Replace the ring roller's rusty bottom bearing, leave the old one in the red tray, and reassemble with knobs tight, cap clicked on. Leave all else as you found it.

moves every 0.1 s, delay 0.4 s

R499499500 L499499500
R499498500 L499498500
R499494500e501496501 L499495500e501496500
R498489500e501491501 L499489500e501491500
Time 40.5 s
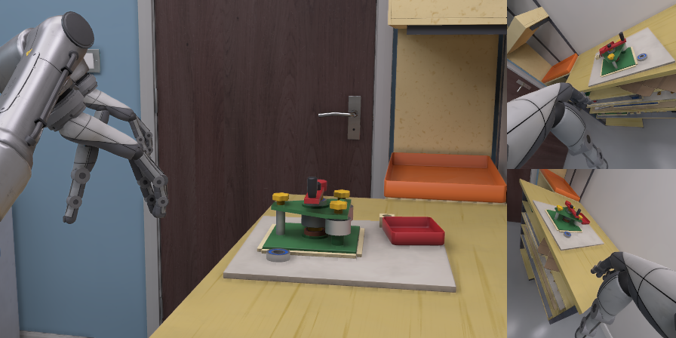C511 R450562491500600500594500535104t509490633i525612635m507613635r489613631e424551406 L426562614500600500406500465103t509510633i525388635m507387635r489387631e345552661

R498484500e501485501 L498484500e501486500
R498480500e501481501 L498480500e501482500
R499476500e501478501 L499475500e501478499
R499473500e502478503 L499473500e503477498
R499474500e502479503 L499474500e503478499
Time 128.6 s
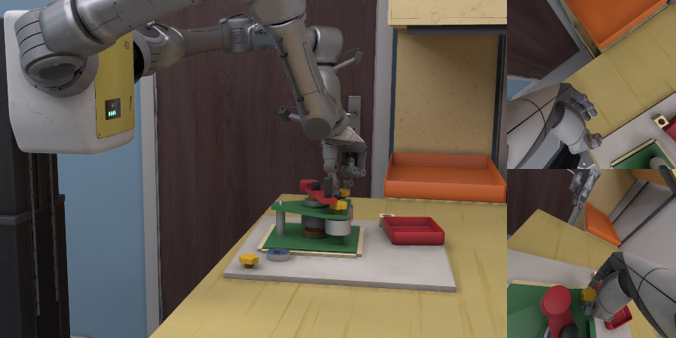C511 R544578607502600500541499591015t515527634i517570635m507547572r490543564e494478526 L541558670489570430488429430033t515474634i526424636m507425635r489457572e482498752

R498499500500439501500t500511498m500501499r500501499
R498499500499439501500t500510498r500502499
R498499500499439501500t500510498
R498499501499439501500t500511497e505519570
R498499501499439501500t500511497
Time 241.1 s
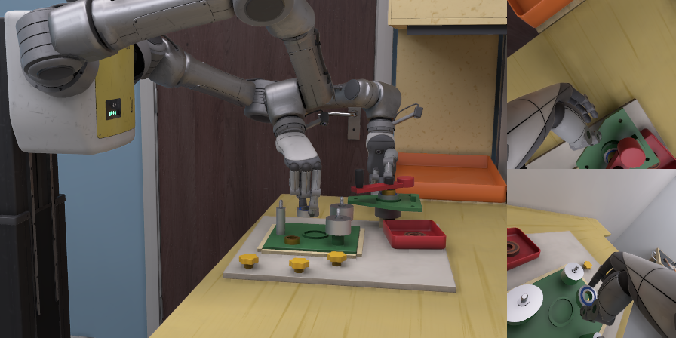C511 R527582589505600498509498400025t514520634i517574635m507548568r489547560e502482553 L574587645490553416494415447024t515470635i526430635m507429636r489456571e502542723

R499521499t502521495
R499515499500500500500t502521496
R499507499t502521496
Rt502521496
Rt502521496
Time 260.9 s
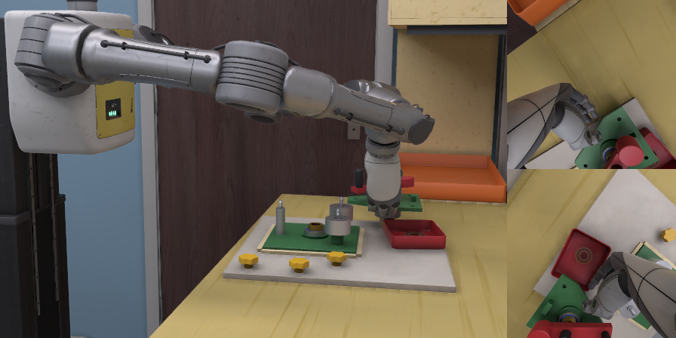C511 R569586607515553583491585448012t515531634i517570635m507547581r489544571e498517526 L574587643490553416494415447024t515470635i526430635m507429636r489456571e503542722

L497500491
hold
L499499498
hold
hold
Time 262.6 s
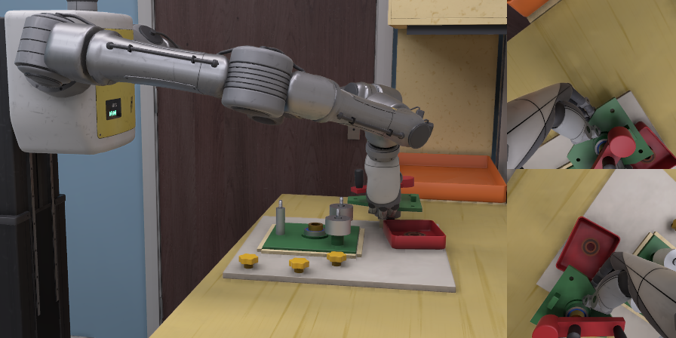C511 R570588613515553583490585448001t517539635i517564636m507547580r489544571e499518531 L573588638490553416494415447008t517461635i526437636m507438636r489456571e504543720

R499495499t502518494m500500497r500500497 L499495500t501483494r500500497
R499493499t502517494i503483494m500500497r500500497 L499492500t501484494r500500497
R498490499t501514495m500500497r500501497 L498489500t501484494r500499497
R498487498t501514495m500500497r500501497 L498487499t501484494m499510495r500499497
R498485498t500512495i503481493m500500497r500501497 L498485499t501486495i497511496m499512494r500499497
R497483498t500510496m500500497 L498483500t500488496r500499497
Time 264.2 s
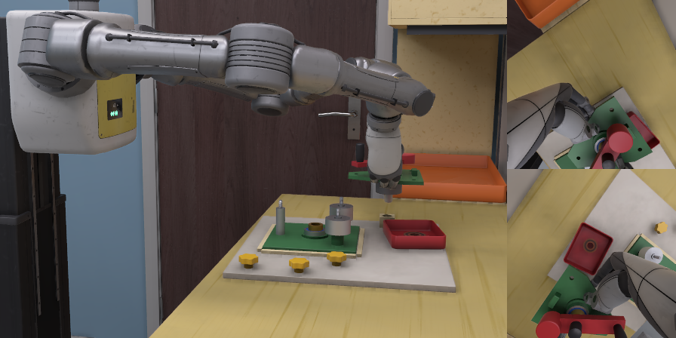C511 R570571613515553584490585448000t518544633i517564636m507549568r489547560e499507528 L574571637490553416494415448004t517457634i526436636m507436637r489454561e506535721

Rt499509496i504480492 Lt499489496
Rt499509496 Lt499489496
Rt499509496 L497495500t499489496
R495493496t498509497 L496493499t498489496m500514493
R493489495t498509497 L493489498t498489496
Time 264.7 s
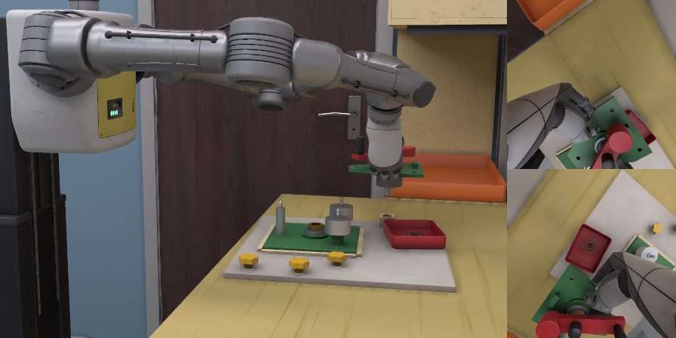C511 R570569613515553584490585448000t518544633i517564636m507549568r489547560e499507528 L574570637490553416494415448004t517457633i526436636m506437636r489454561e506534721

R487484491t498508497 L488484494t498489496
R480481486t499508497 L482481490t498489496
R473484480500500499500t499508497 L473483483t498489496
R467489476t499508497 L467488479t498489496
R463495474t499508497 L464494477t498489496
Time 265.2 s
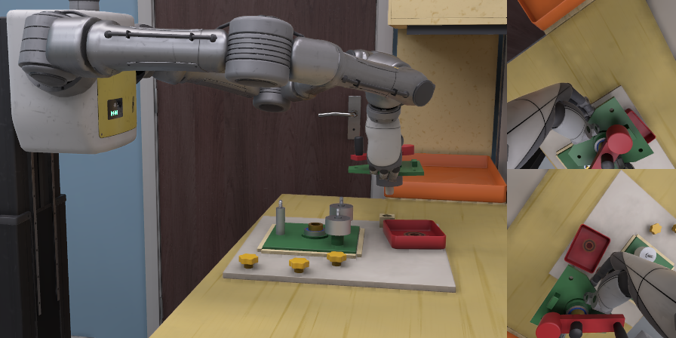C511 R569568613515553584490585448000t518544633i519564636m507549568r489547560e498505526 L572568636490553416494415448004t517457633i526436636m508436637r489454561e506533722

R463496474t499508497 L464496477t498489496
R463497474t499508497e480492470 L463497477500500500500t498489496
R462497474t499508497i501479492 L463497477t498489496
R462497474t499508497 L463497476t498489496m498515492
R462497474t499508497 L463496476501500500500t498490496
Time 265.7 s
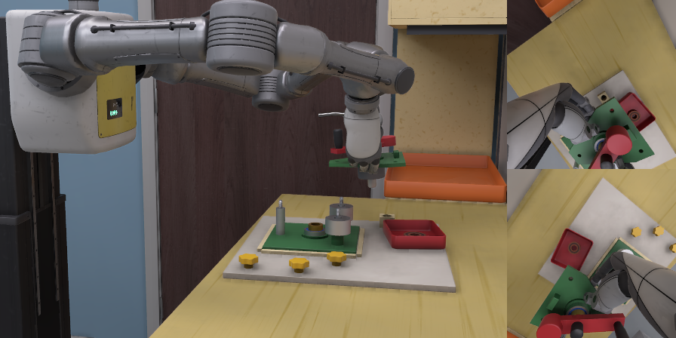C511 R557563604516552584491585449000t518544633i520564636m507549568r489547560e492501512 L560563628491553416494415447004t517457633i526437636m508436637r489454561e506534722

R464498475t499508497 L465498478t498490496
R468501478499500500500t499508497 L468500480t498489496i499511497m498514493e501521481
R475508483t499508497 L476508486t498489496e495535479
R483515489t499508497 L484515491500500500500t497489497e491537482
R491521495t499508497 L492521496t497489496i498510496
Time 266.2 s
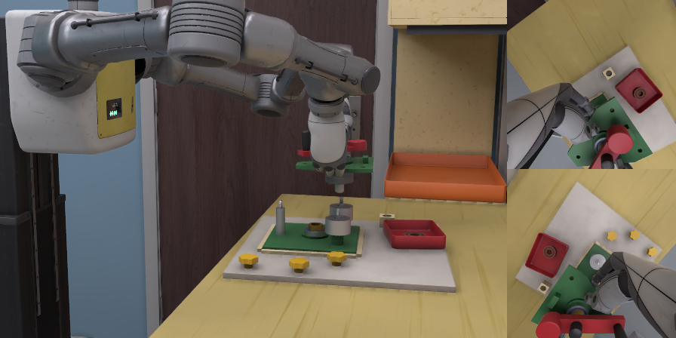C511 R537563589516552584491585449000t518544633i517564636m507549568r489547560e478496493 L540563613491553416493415447004t517457633i526436636m508437636r489454561e506539718

R497522498t499508497 L496521500t497489496
R498516500t499508498 L498516502t497489496
R498509500t499508498 L498509502t497489496
Rt499508498 L498501502t497490497
R497498499t499508497 Lt497490497
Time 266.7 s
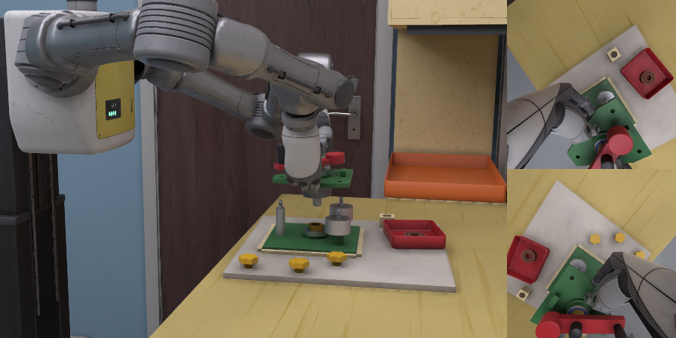C511 R528571583516552584491585449000t518544633i517564636m507549568r489547560e473501488 L532571607491553416494415447004t517458634i527437636m506437636r489454561e502554712

Rt499508497 Lt497490497
Rt498508497 Lt497489496
R498497500t498508497 L499497502t497489496
R498498500499500501500t498508497 L499499502500500501500t497490496
R498500501499500502500t498508497 L499501503t497490496
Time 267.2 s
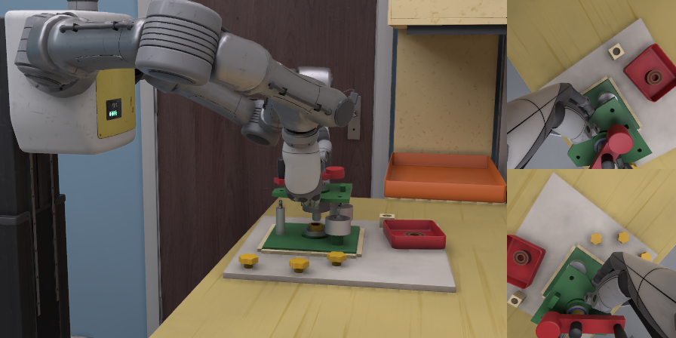C511 R528576583516552584491585449000t518544633i517564636m507549568r489547560e473502488 L532576607491553416494415447004t517458634i527437636m506437636r489454561e501555712

R499501501499500502500t498507497 L499501503500501502500t497490496
R499501501498500502500t498507498i504478492 L499502503500501502500t497490496
R498501500t498507498 L498501502t496490497
R497501500t498507497 L498501502t497490497
R497501499t498508497 L497501501t497490496m499515492
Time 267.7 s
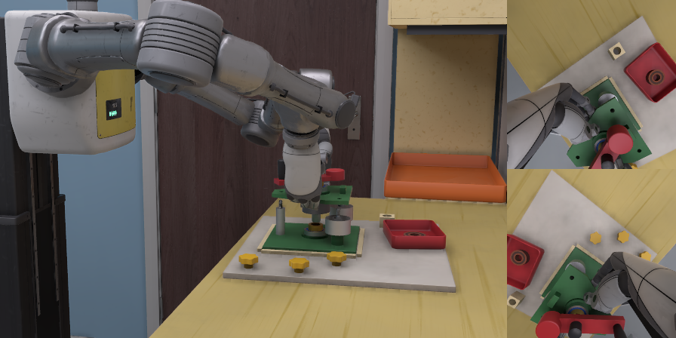C511 R528577583515552584489585449000t518544633i517564636m507548568r489547560e474503489 L532577607490552415495415448004t517457634i527437636m506437636r489454561e501556712

R497503499t498509497 L498502500t497489496
R498504499t499509497 L498504500t497489496
R499505499t499510497 L499505501t497488496
R499505500t500511496 L499505501t497488496i498507498
R500506500t500513496 L499506500t497486496
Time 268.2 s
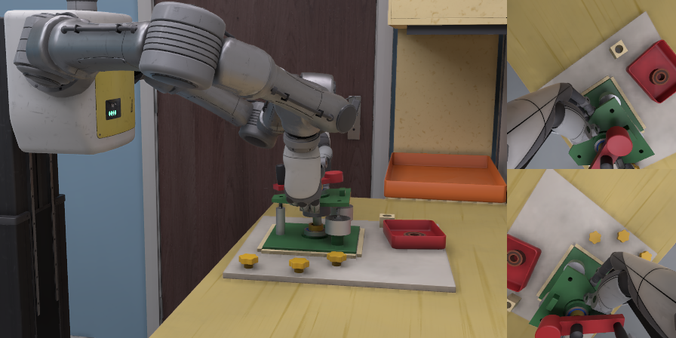C511 R528579583515553583488585448000t517542633i521562636m507549568r489547560e475504489 L532579607489552415495415448004t517458634i527438635m506437636r489454561e500557713

R500506500t501514496i500484493 Lt497486495i499504499m500513493
Rt501515496 L500505499t497485495
Rt502515495 Lt497484495
Lt497484495
Lt497484495
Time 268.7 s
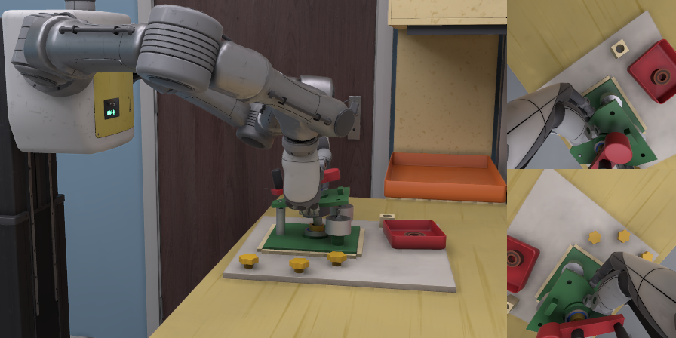C511 R528580583515553583489585448000t517538634i521558635m507549568r489547560e475505489 L531581608489551415495414449005t517461634i526441635m506438636r489454561e499558713

Lt497484495
Lt497484495
Lt497484495
R499504501 Lt497484495
R499503501 Lt497484495i499502499
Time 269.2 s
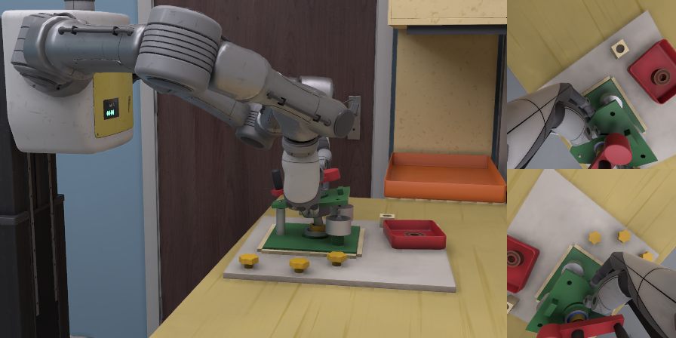C511 R528581583515553583489585448000t516538634i520558635m507549568r489547560e475506489 L532581608489551415495414449005t517462634i526441635m506439636r489454561e499558713

Re503498502 L498502499t497484495
R499502501 L498501499t497484495
R499500501t504516496i500486494 L499500499t497484495
R499499501 L499499499t497484495
R499498501t504516495 L498499499t496485495i499504499
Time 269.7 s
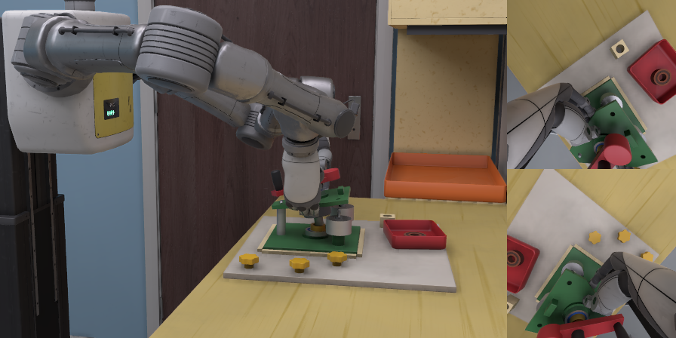C511 R528581583515553583489585448000t517538634i520558635m507549568r489547560e475505489 L532581608489551415495414449005t517461634i525441635m507438636r489454561e499558713

Rt504515495 L498498499t496485495m499514492
R498497501t504515495 L498497500t496486495
R498496500t504515495 L498496500t496486495
R498496500t504514495 L498495500t496486496
R498495500t504514496 L498495500t496487496i499506498
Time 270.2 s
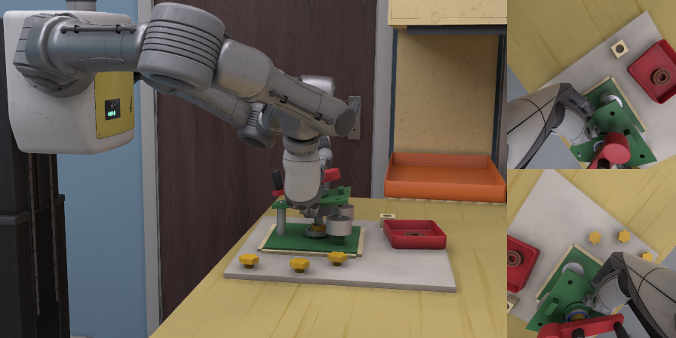C511 R528580583514553583489585448000t517540634i518560635m507549568r489547560e475504489 L532580608489552415495414448005t517460634i526439635m507437636r489454561e500558713

R498495500t504514496i503483493 L498495500t496487496
R499494500t504513496 L498494501t496488495i499508497
R499494500t503512496 L498493501t496488496m499515492
R498493500t503510496i503480492 L499492501t496489496
R498491500t503509497 L499491502t496490497
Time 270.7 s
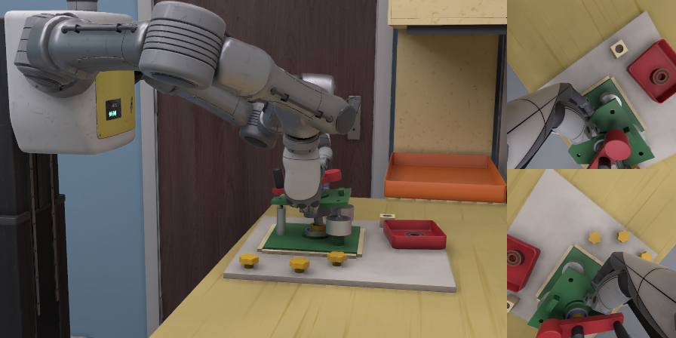C511 R528579583514554583488584448000t517542634i517562636m507549568r489547560e475504489 L532580607489552415496415448005t517459634i526438636m506437636r489454561e500557712

R498492500 L498492502t496490497i498510497
R498494500 Lt496489496
L498496501501500500500t496489496
Lt496489496
Lt496490496
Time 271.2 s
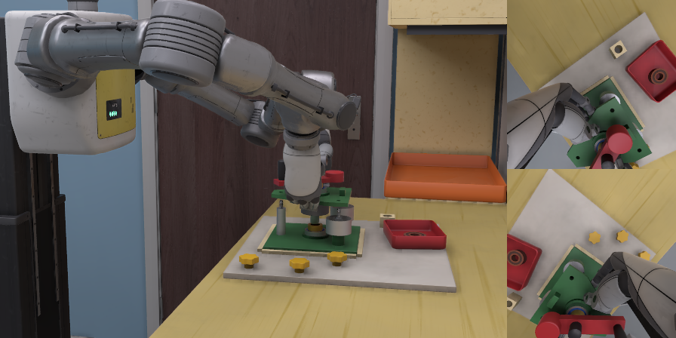C511 R528577583514553583488584448000t517543633i517564636m507549568r489547560e474503489 L532577607489552415496415448005t517458634i527436636m506437636r489454561e501556712

Lt496490496i498511496
L498497502t496490496
R497497501 L497497503t496490496
Lt496489496i498510497m500515492
Lt496489496
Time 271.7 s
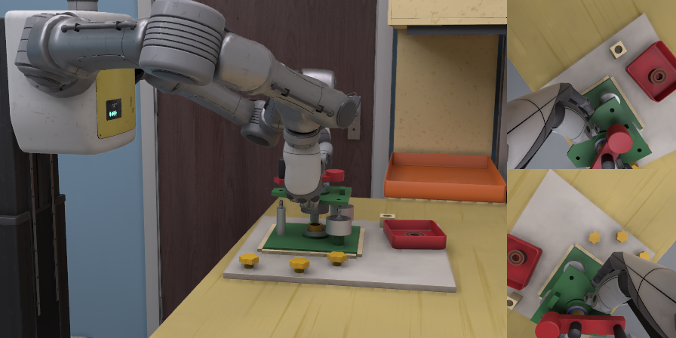C511 R528577583514553583488584448000t517543633i517564636m507549568r489547560e474502489 L532577607489552416496415448004t517458634i527436636m506437636r489454561e501556712

Lt496489496
Lt496489496
L499497502t496489496
R500498499 L500498501501500499500t496489496
R501499498500500499500 L501499500501500498500t496489496
R500501498 L501500500t496489496
R499502499 L499501501t496489496
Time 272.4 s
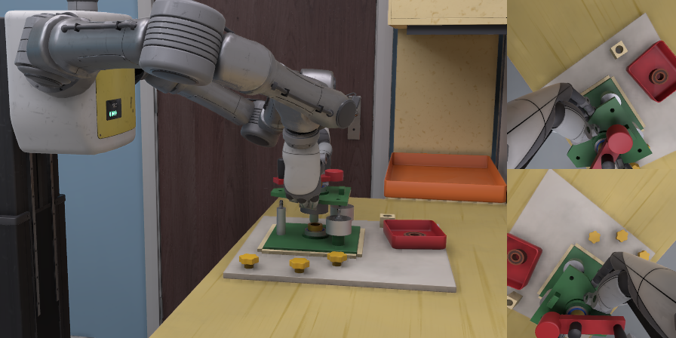C511 R528577583514553583488585448000t517543633i517564636m507549568r489547560e474502489 L531577607489552416496415448005t517458633i527437636m507437636r489454561e501556712

R498502500 L498502501t496489496
R497501500 L497502501t496489496
R497502499 L497502501t496489496
R498503499 L498503501t496489496
R499503500 L499503501t496489496
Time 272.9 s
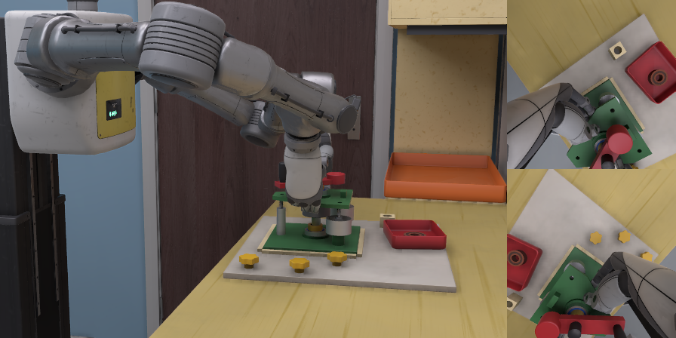C511 R528579583515553584489585448000t517543633i517564636m507549568r489547560e474504489 L532579607490553416495415447005t517458633i527436636m506437636r489454561e500557712

R499502500499501500500t501508497i504479491 L498502502t496489496
R498500500 L498500502t496489496i498511496
Lt496489496
Lt496489496
Lt496489496
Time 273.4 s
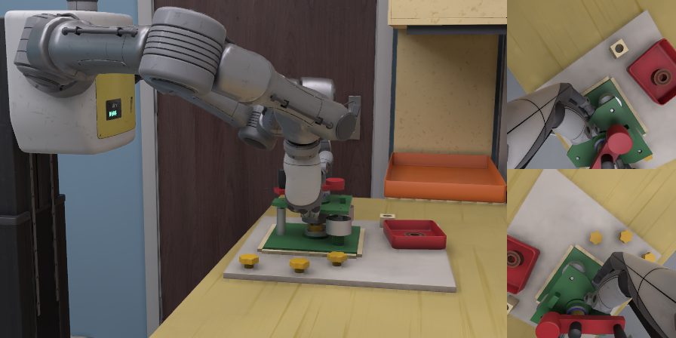C511 R528582583515553584489585448000t517543633i517563636m507549568r489547560e475506489 L532582607490553416495415447005t517458633i527437636m507437636r489454561e499558712

Lt496489496
R498498499 L498498502t496489496
R498500499 L498500502t496489496
R498502499 L499502501t496489496
R498501500 L499501501t496489496
R498499500 Lt496489496
Lt496488496i497509497m499513493
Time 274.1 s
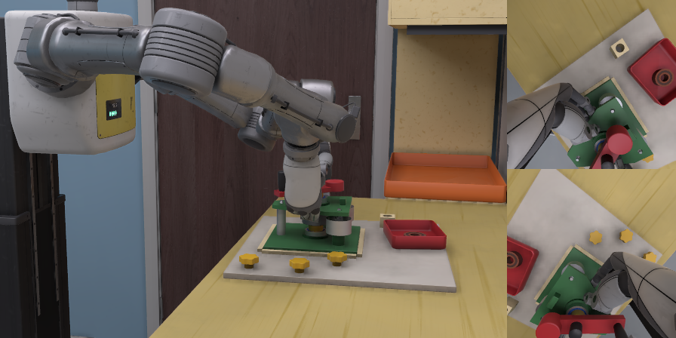C511 R528583583515553584489585448000t517543633i518563636m507549568r489547560e475506489 L532583607490553416495415447004t517458634i527437636m507437636r489454561e499559712

Rt501509497 Lt496488496
Lt497488496
R499500500t501507498i502485495 L498501501500500500500t497492497i499507498m500510495
R499500500499499499500t500502500i500496499 Lt499498499i500502499m500503498
Rt500500499i500501500 L498500501500499500500t500499500i500499500m500499500
R499499501t500500499 L499499500t500499500
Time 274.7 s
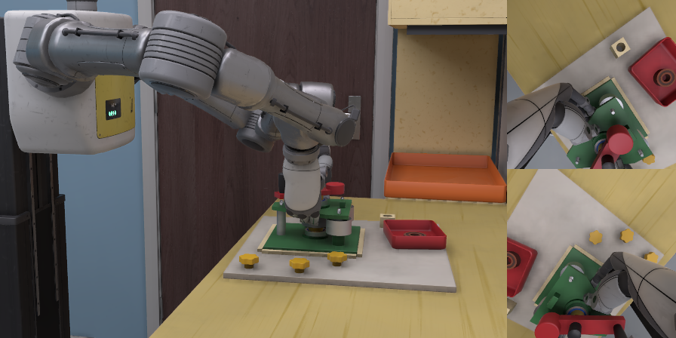C511 R528584583515553584489585448000t517542633i518563635m507549568r489547560e475507489 L532584607490553416495415447004t517459634i525437636m506438636r489454561e499559712

R499498501t500499500i500501500 L499498500501501500500t500501500i500499500m500499500
R499498500500501500500 L499497500i500499500m500499500
R499497500t500496500i500503499 L499497501t499503500i500496500m500497500
R498497498t498491500i499506499m500500502r500498503 L499497502t499508500i500493499m500493499r500501503
R497497495i498507499m500500505r500499505 L500497506i500493499m500492499r500502506
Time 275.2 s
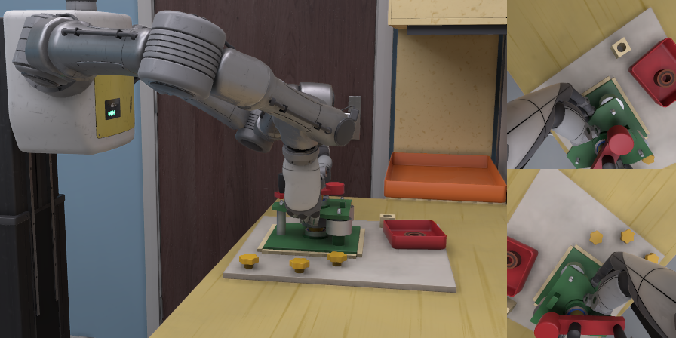C511 R528584583515553583490585448000t517541633i518565636m507549568r489547560e475507490 L532584607490552415495415448007t517460634i526436636m506436636r489454561e498559712

R495498488t499494501i498505500m500500506r500499506 L500498512i500496500m501496499r500503507
R494499484i499500501m500500505r500499506 L500499517500500499500i500500501r500501506
R495499485500500499500m500499507r500499505e490497491 L500499516t500501500i500501500r500500505
R496499490m500498504r500498504 L500499512i500501500r500500503
R497499495m500499504 L500499506500501500500
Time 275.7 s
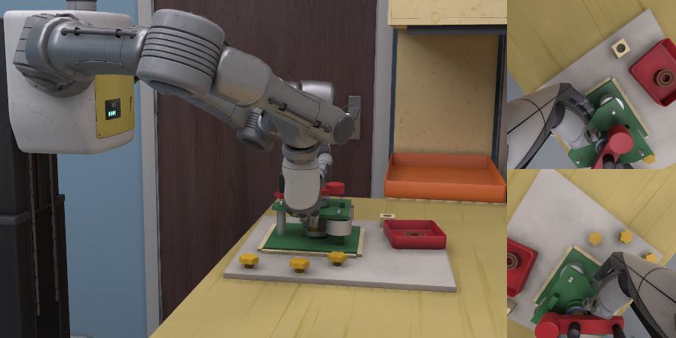C511 R528583581516553583489585448012t516532633i517572635m507548571r489546564e473506488 L532583609490553416495415447023t516468634i526429635m506428635r489456565e498559714

L500499502m500501500
hold
hold
hold
hold
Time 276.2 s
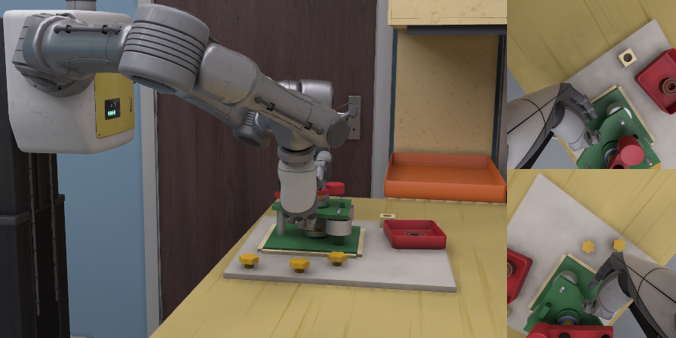C511 R526583575516553583490585448012t515531634i516571636m507547579r489543571e469505485 L532583615489553416493415447024t515469634i526429636m507428635r489457571e496558718

L500499500
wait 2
R499498500 L499498501t500502501i500499500m500499501
R499494500t500499500i500501499 L499493501t499503501i500497500m500497501
R499487501 L499487501m500497500
R499475501 L499476501t500502500
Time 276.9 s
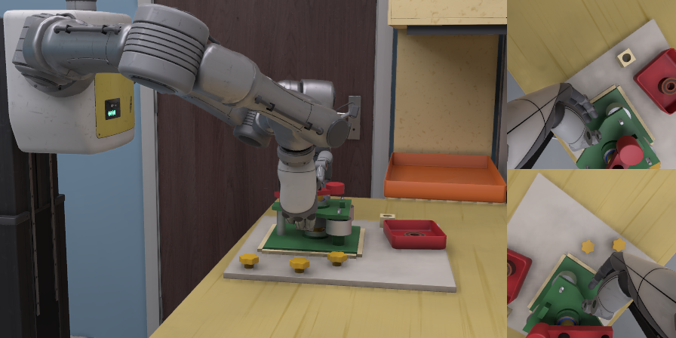C511 R526583576516553583490585448012t515531634i516571636m507547579r489543571e470505485 L533583614489553416493415447023t515469634i526429636m507429635r489457571e496558718

R499464501 L499467503
R500457502497500500500 L501464512501500499500
R500455505494500501500 L503469524503500499500
R501463510488500503500 L506477539504501500500
R502474515483500504500e528468531 L509485552506502500500
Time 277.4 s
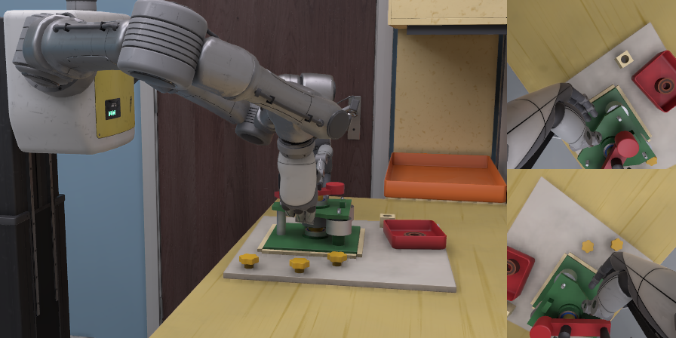C511 R526576576516553583490585448013t515530634i516572635m507547580r489543571e468500484 L533576615490553416493415447029t515472635i526426636m507426635r489457571e499553718

R503485520477499505500e539467547 L511488561507502499500
R503493524471499506500 L512489564507501499500
R504496526467499507500 L511489562508501499500e482464537
R504497527466499507500 L510489559508501499500e482460534
R504498525468499506500 L508490550506501499500
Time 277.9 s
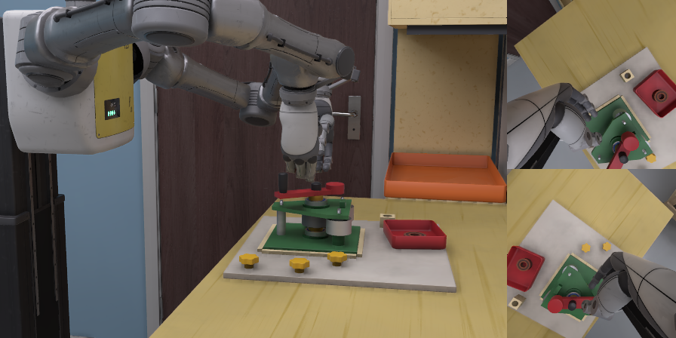C511 R527559579514568572487573433013t515530634i516572635m507547580r489543571e478484496 L536564633489559420492420441030t515473635i526426636m507426635r489457571e496541732

R503499522472499505500 L505492539505501499500
R502499517477499504500 L503494525504501499500
R501500512482499503500 L502496514
R500500508488500501500 L500497505
R499500505493500500500 L499498501501500500500
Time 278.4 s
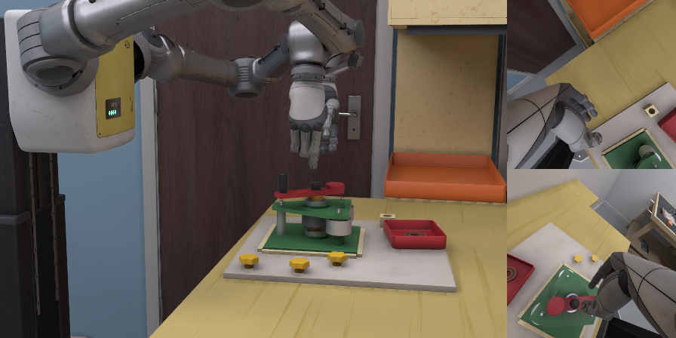C511 R529559590504597525483525405014t515530634i516572635m507547580r489543571e496474535 L541560664489568428490427433030t515473635i526426636m507426635r489457571e486525748

R499500502497500500500
hold
hold
R498499499
hold
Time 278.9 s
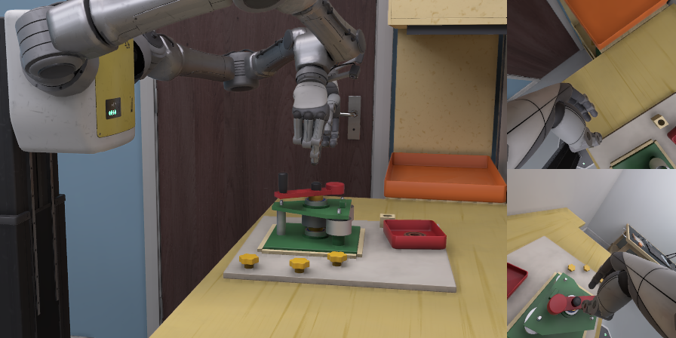C511 R529559595500600501483501401014t515530634i516572635m507547580r489543571e499474550 L542559670489570430489429431030t515473635i526426636m507426635r489457571e484523750

hold
hold
R499499498 L499499498
hold
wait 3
Rt501508500i500510501m499500506r500500502
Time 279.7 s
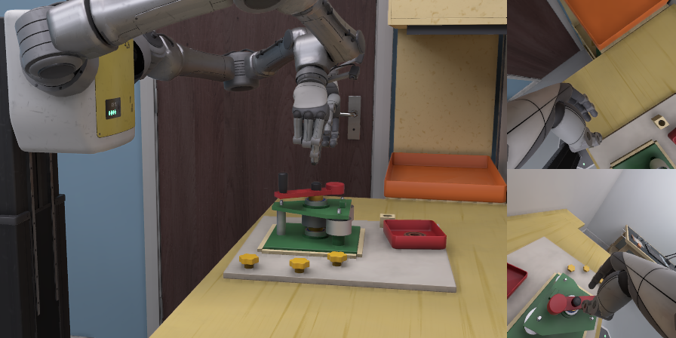C511 R529559594500600500483500401014t515530634i516572635m507547580r489543571e499474551 L542559669489571430489429430030t515473635i526426636m507426635r489457571e485523750

Rt505531496i500537498m498512535r500499517
Rt511555483i505564484m495558555r496527551
Rt513562469i508564474m497605530r493582551
Rt509543474i510543474m500604492r493605518
Rt505520485i508519484r496585481
Ri504505496m502512491r499530485
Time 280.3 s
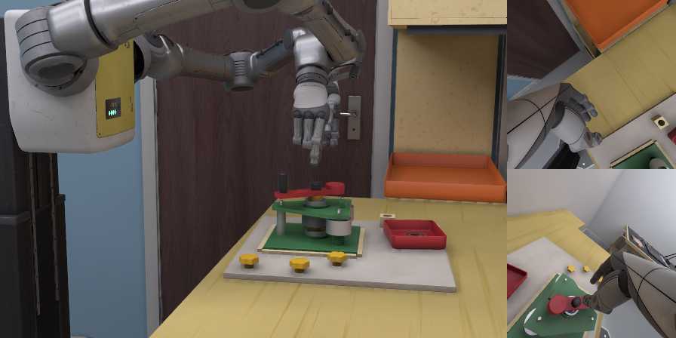C511 R529559594500600500483500401011t520559631i517610633m505561619r489544595e499474551 L542559669489571430489429430030t515473635i526426636m507426635r489457571e485523750

Rt500499500i499493508m500491507r500506495
Rt498489498i491459527m499449522r501478513
Rt496471493i490425530m500405500r504425513
Rt494455485i494420517m502405464r507399476
Rt495459484i499442502m503442449r506423449
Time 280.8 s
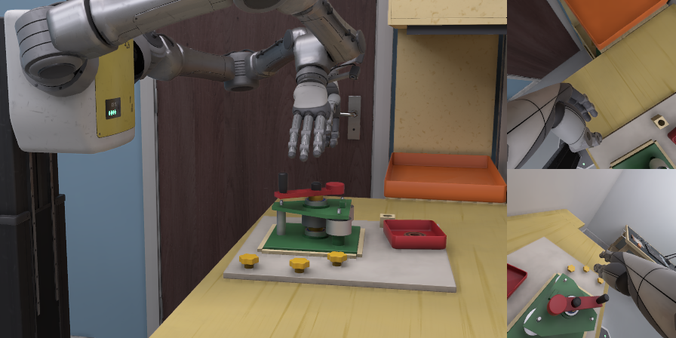C511 R529559594500600500483500401040t529601606i528652608m505660616r482650612e499474551 L542559669489571430489429430030t515473635i526426636m507426635r489457571e485523750

Rt498478484i501470497r504470450
Rt500494493
Rt500496498i501493498m500499494r500500492
R499500499
R498504499t500498499
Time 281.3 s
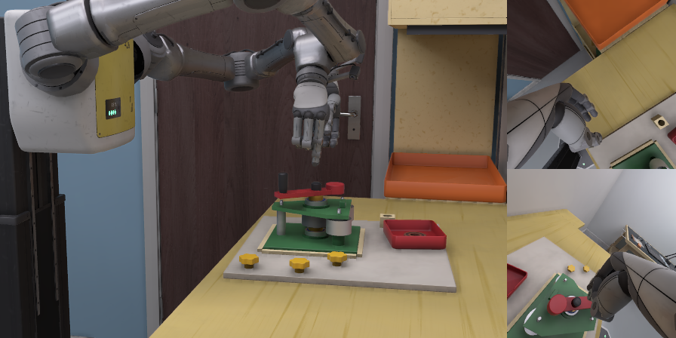C511 R529559594500600500483500401000t523552589i518559637m507548586r489543579e499474551 L542559669489571430489429430030t515473635i526426636m507426635r489457571e485523750

R498508499
R498513499
R498517499
R498517499
R499514499
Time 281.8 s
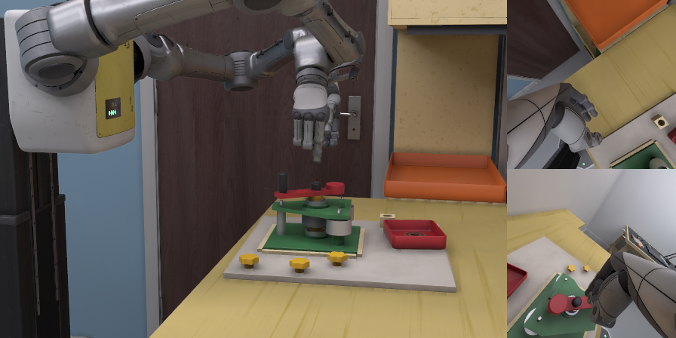C511 R529561594500600500483500401000t523548587i519552635m507547580r489543571e500475551 L542559669489571430489429430030t515473635i526426636m507426635r489457571e485523750

R498510499
R498507499
R499505499
R499507500i500499500
R499509500i500499500
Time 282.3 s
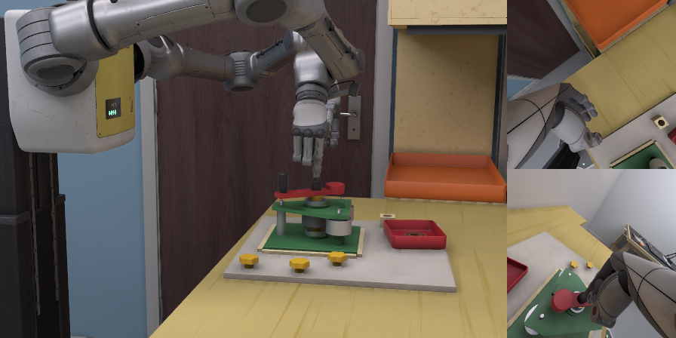C511 R529569594500600500483500401000t523548587i519552635m507547580r489543571e501480552 L542559669489571430489429430030t515473635i526426636m507426635r489457571e485523750

R499511500i500501500
R499511501500499501500
R500510501501498501500i499502501
R500505502501499501500i500501500
R499498501i500501501
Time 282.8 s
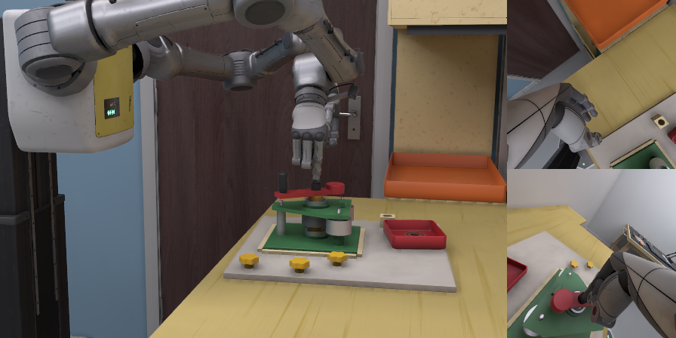C511 R529569594501600500483500401000t523548587i519549634m507547580r489543571e501481552 L542559669489571430489429430030t515473635i526426636m507426635r489457571e485523749

R499486501
R499474500i499501500
R497472499
R496481498i500501500
R498491499
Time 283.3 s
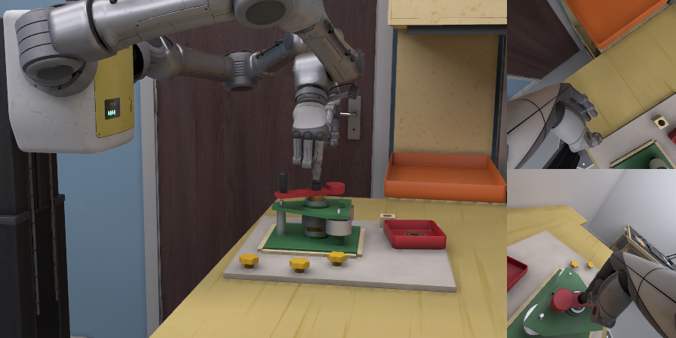C511 R529567594500600500484500401000t523548587i519551634m507547580r489543571e501480552 L542559669489571430489429430030t515473635i526426636m507426635r489457571e485524750

hold
hold
hold
R498499499i500498500
Rt499500508i499507502
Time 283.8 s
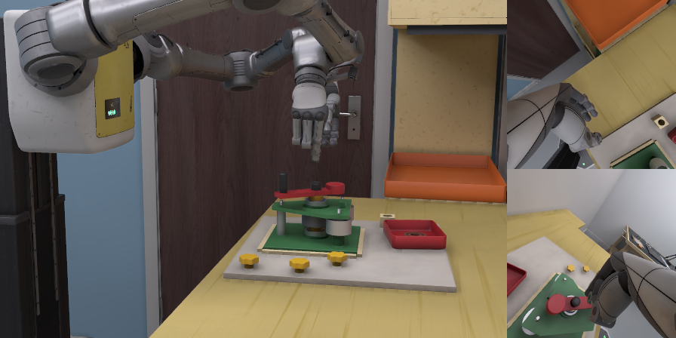C511 R529559594500600500484500401000t523548587i519552634m507547580r489543571e499475550 L542559669489571430489429430030t515473635i526426636m507426635r489457571e485523750

Rt496492531i498527505
Rt490467546i497548503
Rt488448536i499550498
Rt491453515i500534495
Rt495472500
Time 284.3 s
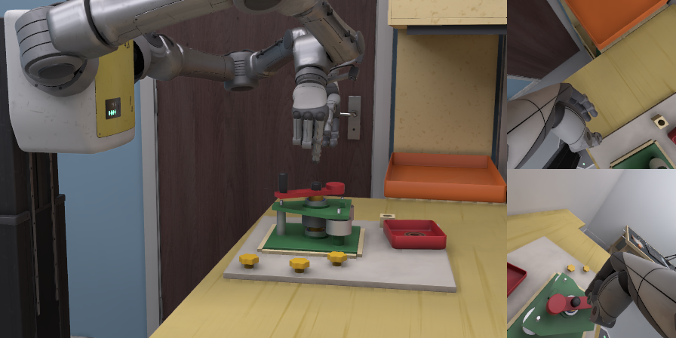C511 R529559594500600500484500401000t521548598i518561637m507547580r489543571e499475550 L542559669489571430489429430030t515473635i526426636m507426635r489457571e485523750

Rt498488498
hold
R499499499500501500500t500503500i500498500
R500499496500503500500t501507500i500495501
R500500491500506500500t502510501i500492501
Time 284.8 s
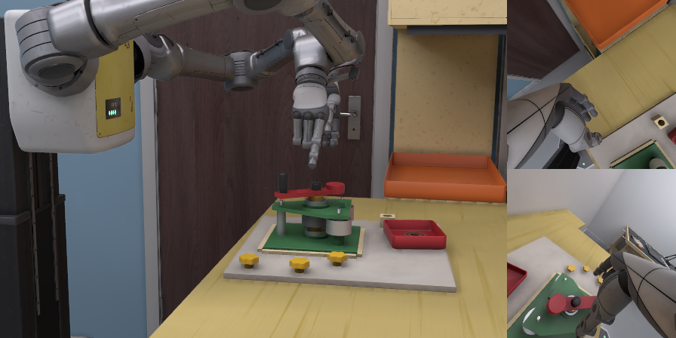C511 R529559594500600500484500401072t509491633i516612634m507547580r489543571e499475550 L542559669489571430489429430030t515473635i526426636m507426635r489457571e485523750

R501503483500512500500t502510500i500491500e499500494
R503506475500518500500t502510500i500490500e498497494
R506508466500525500500t502511500i500490500
R507510459499531500500t502510500i500490500
R508514451499537500500t501505500i500494500
